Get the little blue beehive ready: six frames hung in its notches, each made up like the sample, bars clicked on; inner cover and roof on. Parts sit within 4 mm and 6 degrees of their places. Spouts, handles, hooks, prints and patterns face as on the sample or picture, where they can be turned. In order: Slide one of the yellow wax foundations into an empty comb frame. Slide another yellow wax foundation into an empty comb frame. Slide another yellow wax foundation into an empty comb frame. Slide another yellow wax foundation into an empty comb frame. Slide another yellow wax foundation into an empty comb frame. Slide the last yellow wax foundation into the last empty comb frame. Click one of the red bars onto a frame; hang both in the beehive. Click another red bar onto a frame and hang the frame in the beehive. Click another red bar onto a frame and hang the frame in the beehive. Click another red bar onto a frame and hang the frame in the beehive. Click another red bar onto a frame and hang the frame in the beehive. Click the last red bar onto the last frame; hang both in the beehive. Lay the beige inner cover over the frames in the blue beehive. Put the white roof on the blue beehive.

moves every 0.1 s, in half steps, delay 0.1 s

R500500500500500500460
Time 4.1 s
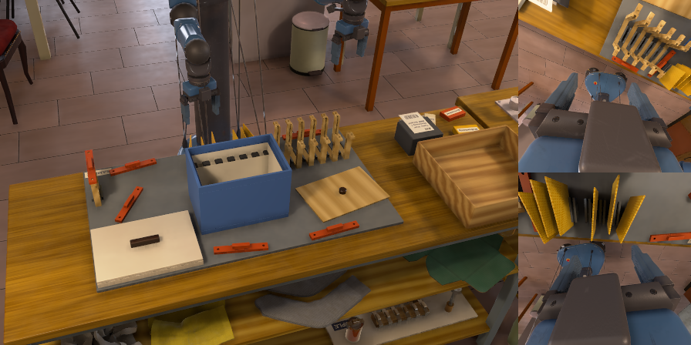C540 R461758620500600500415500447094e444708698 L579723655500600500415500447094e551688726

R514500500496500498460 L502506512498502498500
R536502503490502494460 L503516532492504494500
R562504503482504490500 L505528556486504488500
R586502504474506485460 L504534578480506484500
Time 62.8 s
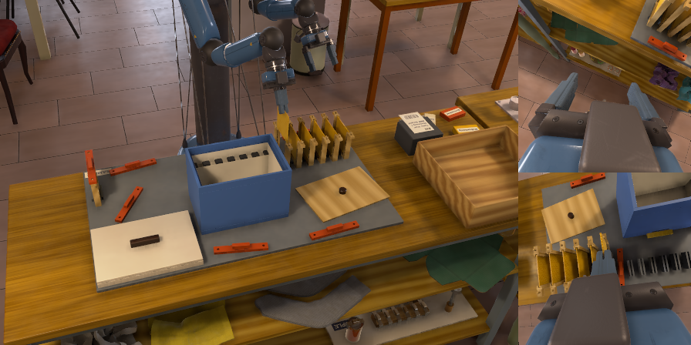C540 R527750615518579442405500470002e467742698 L570767717534577445415500447094e510745814

R500544498502500500500
R500554500
R500560500
R500558500
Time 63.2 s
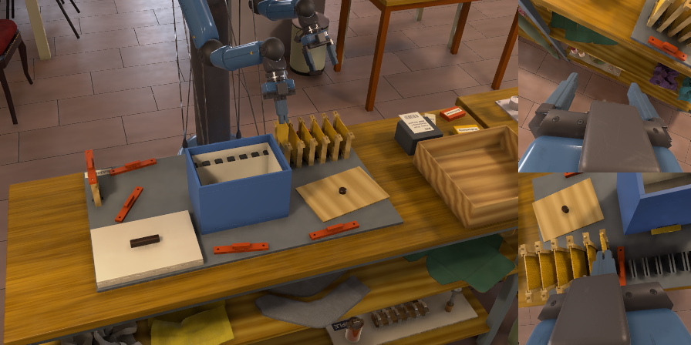C540 R527760614517581444404500470002e465743699 L570767717534577445415500447094e510745814

R500554502
R500540502
R500524500
hold
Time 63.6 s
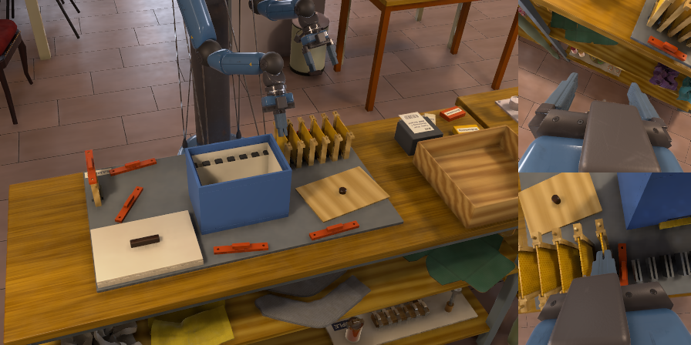C540 R527772614517581444404500470002e463744702 L570767717534577445415500447094e510745814

hold
hold
hold
R500500500500500500512
hold
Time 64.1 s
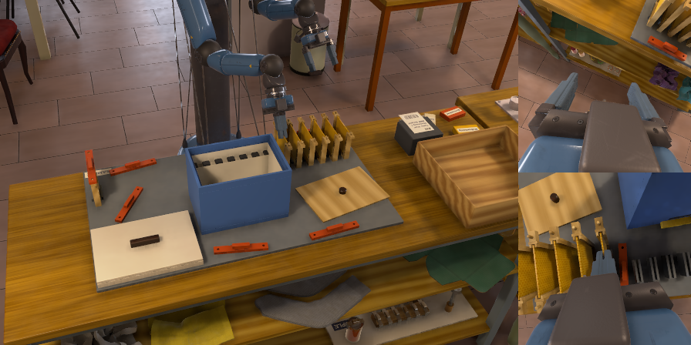C540 R527773614517581444405500470002e462744702 L570767717534577445415500447094e510745814

hold
hold
hold
hold
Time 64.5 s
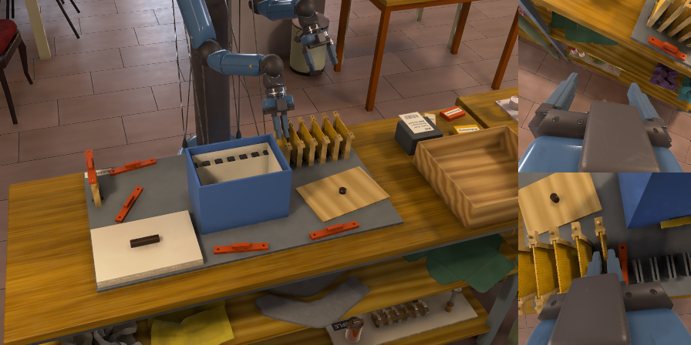C540 R527773614517581444405500470014e462744702 L570767717534577445415500447094e510745814

R500478500
R496454500500502500513
R482440500502506500500
R462438495502512500500
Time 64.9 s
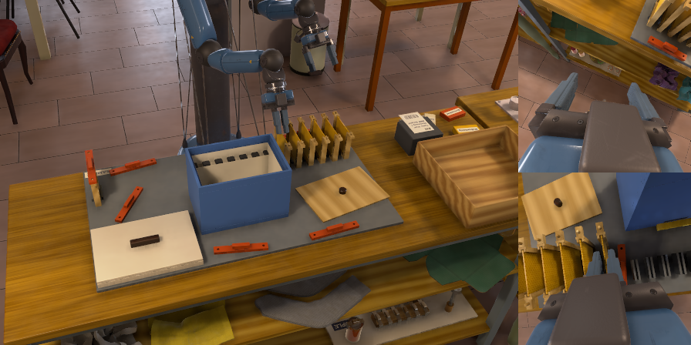C540 R526766614517581444404500471015e463744701 L570767717534577445415500447094e510745814

R432464490502522498500
R404498490504532498500
R390514487506536498500
R390516488506536498500
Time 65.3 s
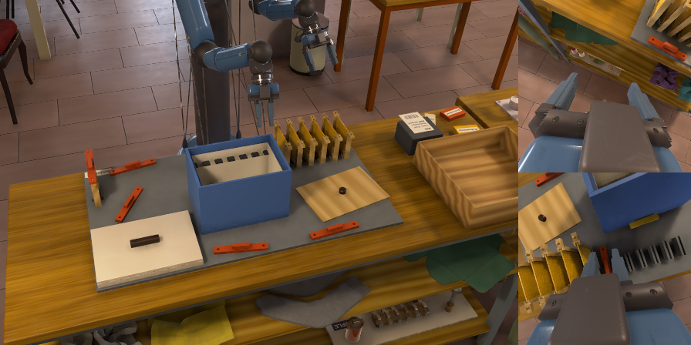C540 R510761612507582444401502490027e460745701 L570767717534577445415500447094e510745814

R392516490504534498500
R394516490504534498500
R394516490506536498500
R392514490506536500500
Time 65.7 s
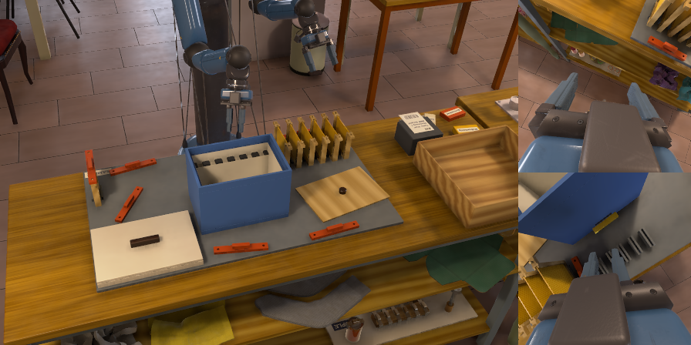C540 R486764610494585447401504517027e452747703 L570767717534577445415500447094e510745814

R392514490504536500500
R394516492504536498500
R394516492504534498500
R394514492506534498500
